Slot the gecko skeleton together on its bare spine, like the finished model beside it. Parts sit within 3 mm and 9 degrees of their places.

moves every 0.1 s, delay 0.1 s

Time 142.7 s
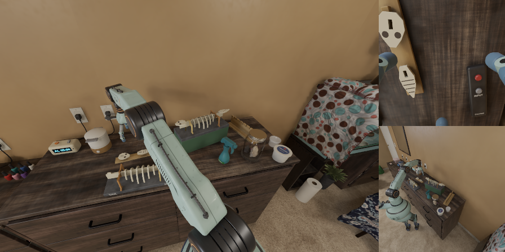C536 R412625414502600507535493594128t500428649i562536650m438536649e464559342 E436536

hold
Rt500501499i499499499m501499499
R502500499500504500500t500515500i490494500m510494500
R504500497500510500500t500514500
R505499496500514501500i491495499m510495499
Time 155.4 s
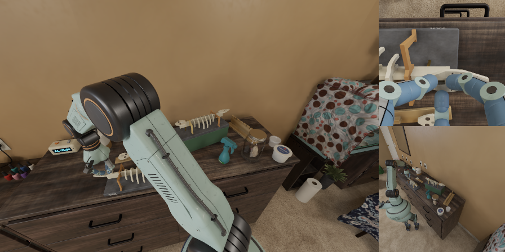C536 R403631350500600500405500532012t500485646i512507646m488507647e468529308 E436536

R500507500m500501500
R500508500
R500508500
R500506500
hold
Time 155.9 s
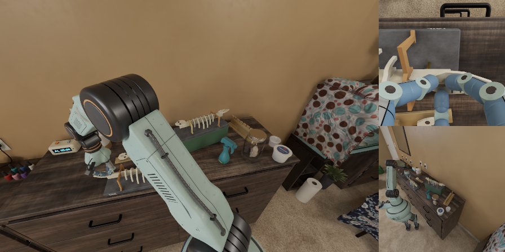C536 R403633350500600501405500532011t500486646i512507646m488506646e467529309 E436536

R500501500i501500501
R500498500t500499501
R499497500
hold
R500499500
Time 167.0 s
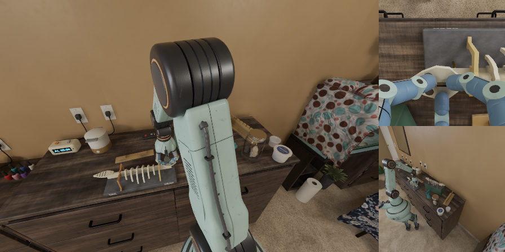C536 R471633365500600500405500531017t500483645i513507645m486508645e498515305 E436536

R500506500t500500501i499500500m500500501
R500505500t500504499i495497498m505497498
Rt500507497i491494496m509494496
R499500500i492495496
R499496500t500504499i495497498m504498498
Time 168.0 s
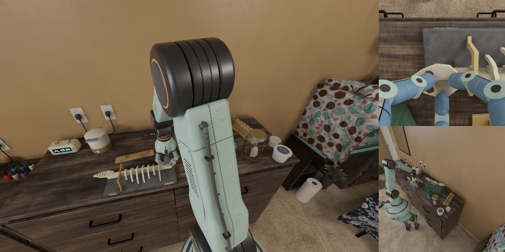C536 R471632365500600500405500531021t500482646i516509646m485509646e498515305 E436536

R500488500
R500476500t500493500i505503500m494504500
R502467497502499501500t500482500i516509500m484509500
R504463493504499502500t500482500m484509500
R506465488508500504500i511507500
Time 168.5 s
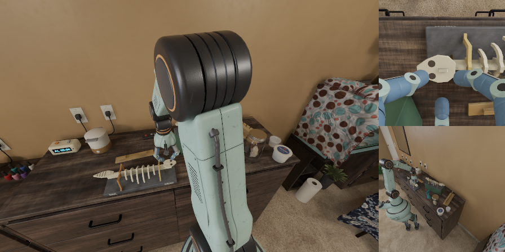C536 R471621364499600502405498530042t500470647i525514646m475514646e501512298 E436536

R508469486512501507500t500496500i505503500
R509474485513500508500
R508479486511500506500
R505487492506500504500
hold
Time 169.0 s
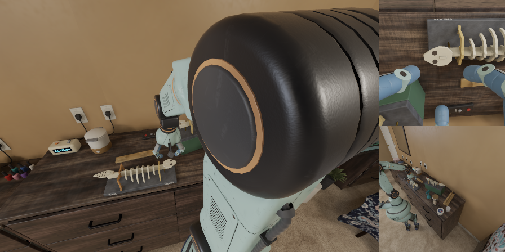C536 R475607358487597522406481529059t500462647i532519646m467519646e512509274 E436536

R499500501500500500500
hold
R500500500
hold
hold
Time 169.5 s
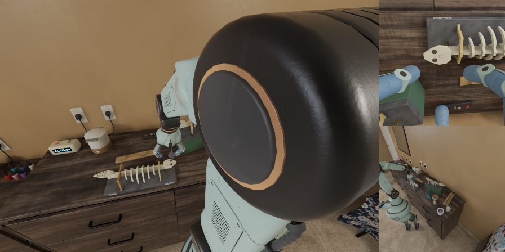C536 R475606357487597522406481528059t500462647i532519646m467519646e514509271 E436536

hold
hold
hold
hold
hold
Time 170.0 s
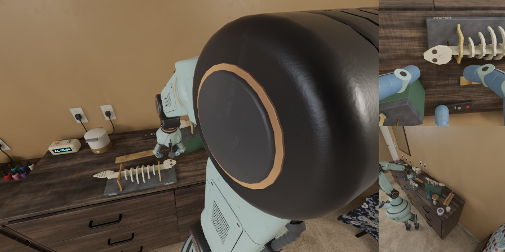C536 R475606357487597522406481528059t500462647i532519646m467519646e514509271 E436536

hold
hold
hold
hold
hold
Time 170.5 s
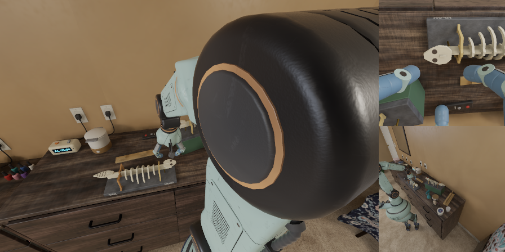C536 R475606357487597522406481528059t500462647i532519646m467519646e514509271 E436536

done
